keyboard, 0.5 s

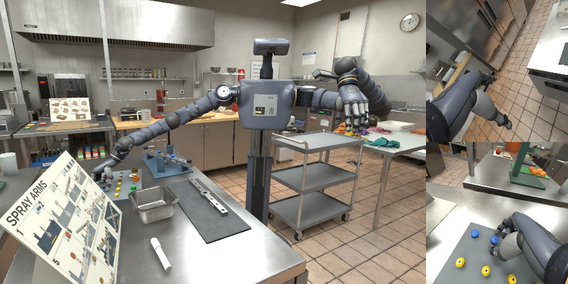R -480 461 916, 10 91 -41, -97 1 -22, 17, tips 15 24 124, 15 69 126, 6 44 74, -10 40 66, -21 39 60. L 445 146 775, 0 100 0, 16 0 99, 96, tips 15 12 123, 21 -106 124, 4 -106 125, -13 -107 122, -28 -104 102. Base. Camera 1392, 0 26 97, 100 -1 0

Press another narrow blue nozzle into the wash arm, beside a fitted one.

R> x9 thumb 0 6 -1 index 1 -8 -1
